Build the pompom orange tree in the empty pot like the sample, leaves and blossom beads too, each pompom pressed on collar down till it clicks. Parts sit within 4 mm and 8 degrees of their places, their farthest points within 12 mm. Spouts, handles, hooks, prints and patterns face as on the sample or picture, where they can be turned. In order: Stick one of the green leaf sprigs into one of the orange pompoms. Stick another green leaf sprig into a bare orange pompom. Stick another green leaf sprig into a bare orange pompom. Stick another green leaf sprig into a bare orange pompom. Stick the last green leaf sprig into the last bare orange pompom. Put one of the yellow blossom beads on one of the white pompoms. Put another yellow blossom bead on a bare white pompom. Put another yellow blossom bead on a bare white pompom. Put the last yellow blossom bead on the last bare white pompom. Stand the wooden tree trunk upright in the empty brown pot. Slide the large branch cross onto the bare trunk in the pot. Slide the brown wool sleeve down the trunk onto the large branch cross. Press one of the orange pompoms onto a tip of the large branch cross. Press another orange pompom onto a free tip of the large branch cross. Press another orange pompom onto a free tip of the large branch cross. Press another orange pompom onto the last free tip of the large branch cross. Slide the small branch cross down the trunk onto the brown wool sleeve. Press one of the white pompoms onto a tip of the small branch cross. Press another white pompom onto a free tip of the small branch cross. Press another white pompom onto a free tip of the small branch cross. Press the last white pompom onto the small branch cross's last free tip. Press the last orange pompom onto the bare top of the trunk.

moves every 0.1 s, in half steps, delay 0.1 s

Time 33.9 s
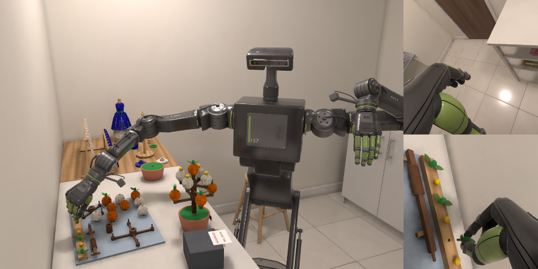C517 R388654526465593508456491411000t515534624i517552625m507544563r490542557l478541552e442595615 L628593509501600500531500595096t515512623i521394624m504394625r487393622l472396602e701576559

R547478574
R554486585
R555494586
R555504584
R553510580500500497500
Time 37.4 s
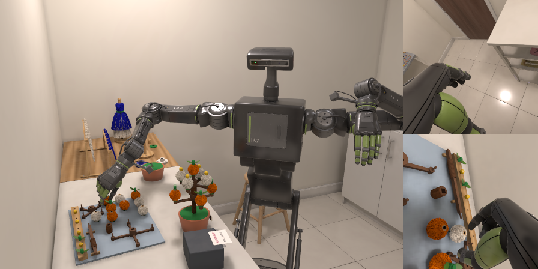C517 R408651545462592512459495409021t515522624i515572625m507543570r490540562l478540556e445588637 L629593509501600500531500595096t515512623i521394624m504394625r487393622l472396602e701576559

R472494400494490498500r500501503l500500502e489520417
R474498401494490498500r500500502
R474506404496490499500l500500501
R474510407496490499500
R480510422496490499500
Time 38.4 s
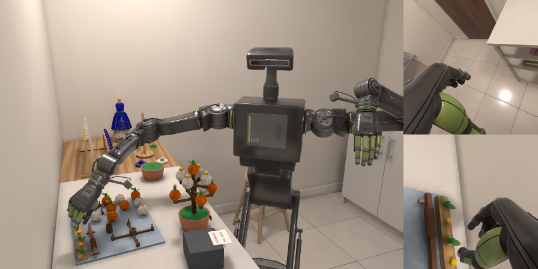C517 R397653507465594501473491404020t515522624i515571625m506543574r490540566l478539560e444598601 L628593509501600500531500595096t515512623i521394624m504394625r487393622l472396602e701577558

R500502500t500504500i500496500
R497516500
R494530500i500496500
R493536499t500503500i500496500
R493534496t500503500i500496500
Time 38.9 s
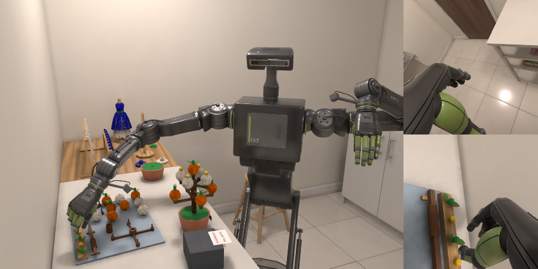C517 R396658507465594501473491404014t515526624i516568625m506543574r490540566l478539560e445599599 L628593509501600500531500595096t515512623i521394624m504394625r487393622l472396602e701577558

R494530498t500503500i500496500
R496524502t500503500i500495500
R499514502t500503500i500495500
Rt500503500i500495500
Rt500503500i500495500
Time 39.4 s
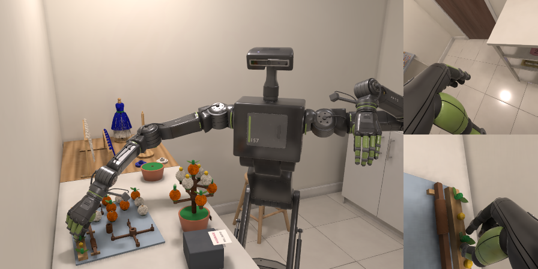C517 R395665507465594501473491404007t515530624i516561626m506543574r490540566l478539560e446603596 L629593509501600500531500595096t515512623i521394624m504394625r487393622l472396602e701577558

Rt500504500i500495500
Rt500501500i500495500
Rt501498500i501494500
Rt501500500
Rt501505499i501495498l500500499
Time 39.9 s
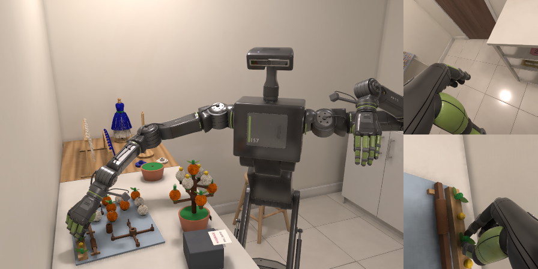C517 R395665507465594501473491404002t515532624i516555626m506543574r490540566l478539560e446603596 L628593509501600500531500595096t515512623i521394624m504394625r487393622l472396602e701577558

Rt501510498i501492496m501500497r500500497l501500497
Rt501512497i501490495
R502498501i502490496m500500497r500500497
Rt501511497i502489496m500500497r500500497l501500497
Rm500500497
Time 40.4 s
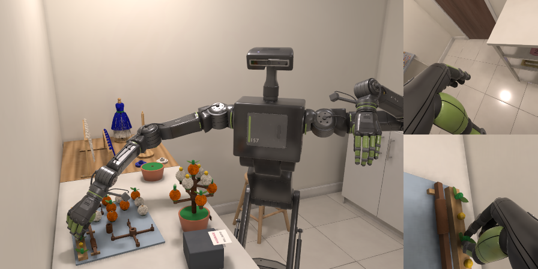C517 R395665507465594501473491404000t515535624i517553625m506543570r490540562l479539556e446603596 L628593509501600500531500595096t515512623i521394624m504394625r487393622l472396602e701577558

R502494501i502488496m500500497r500500497
R502492501m500500497r500500497l500500498
R500488500t502511497i502487495m500500497l500500498
R500484500m500500497r500501497l500501498
R500478503t502512496m500500497
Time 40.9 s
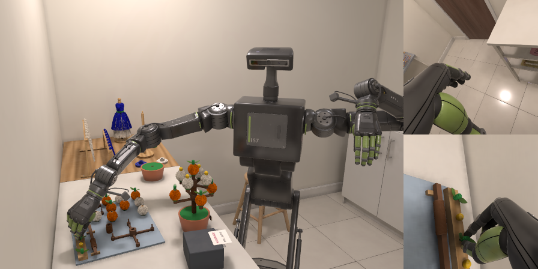C517 R395664506465594501473491404000t515535624i517553625m506543566r490540559l479539553e446602597 L628593509501600500531500595096t515512623i521394624m504394625r487393622l472396602e701577558

R500474503m500501498l500501499
R502470501r499501499l500501499
R503468503m500501499
R508464515500498500500e490478521
R514464533500496500500t501513496i502487495m500501499r500502499l500501499
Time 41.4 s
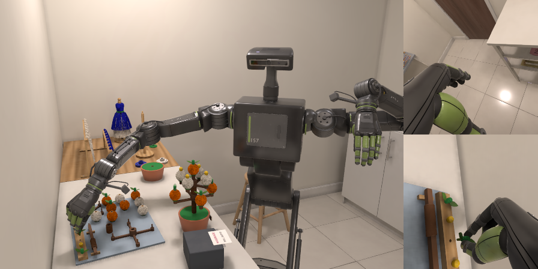C517 R395657507465594501473491404000t515535624i516553625m506545563r490541557l478541551e445600598 L628593509501600500531500595096t515512623i521394624m504394625r487393622l472396602e701577558

R526470559500494500500
R536476584500494500500
R542480596500494500500
R543480597500494500500
R544482596501492498500
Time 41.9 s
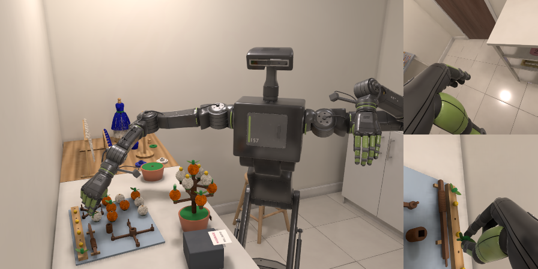C517 R404649528464593499478490403000t514536624i516553626m506545563r490543556l478542551e443592625 L628593509501600500532500595096t515512623i521394624m504394625r487393622l472396602e701577558

R543482594501492498500
R543484594501492498500
R543486594501494498500
R541506593501494498500e534468584
R540526589500492500500e535474572
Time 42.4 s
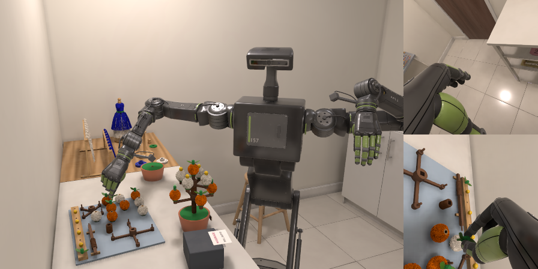C517 R416647554464593497485491402000t514536624i516553626m506545563r490543556l478542551e449582650 L629593509501600500531500595096t515512623i521394624m504394625r487393622l472396602e701577558

R533534573
R524532552501496498500
R514520527501496498500
hold
hold
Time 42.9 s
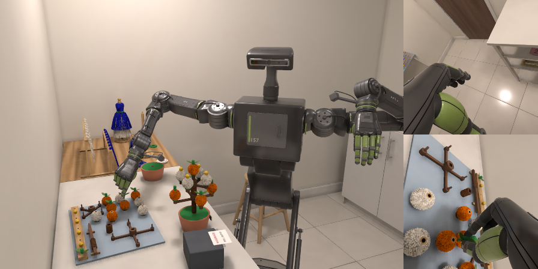C517 R421653566464593495489491401000t514536624i516553626m506545563r490543556l478542551e454578658 L629593509501600500531500595096t515512623i521394624m504394625r487393622l472396602e701577558

hold
hold
R500500500
R498500499
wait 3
R501504496503500497500
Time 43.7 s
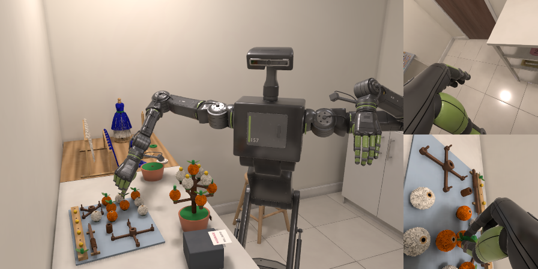C517 R421653565464593496489491401000t514536624i516553626m506545563r490543556l478542551e454578658 L629593509501600500531500595096t515512623i521394624m504394625r487393622l472396602e701577558

R502508494505500497500
R501510496
R501510498
R500512500
R500514500
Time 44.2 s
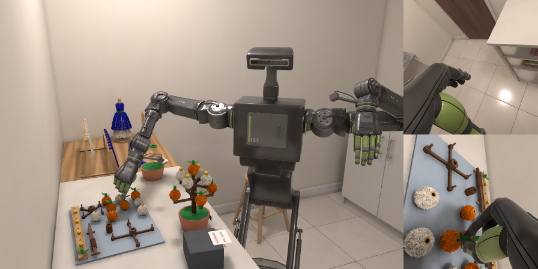C517 R421656565466594498489494401000t514536624i516553626m506545563r490543556l478542551e453579656 L628593509501600500531500595096t515512623i521394624m504394625r487393622l472396602e701577558

R500516500
R501516498
Rt503512496
hold
hold
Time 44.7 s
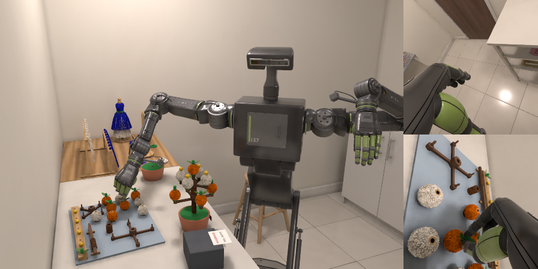C517 R421659565465594498489493401000t514536624i516553626m506545563r490543556l478542551e452580655 L629593509500600500531500595096t515512623i521394624m504394625r487393622l472396602e701577558

Rt502506498i501493497
R501500498t499500500i500499500
Rt500498500i500502500
R501496496t500496500i500504500
R505478491t501490500i499513499m500500502r500499502l500499501
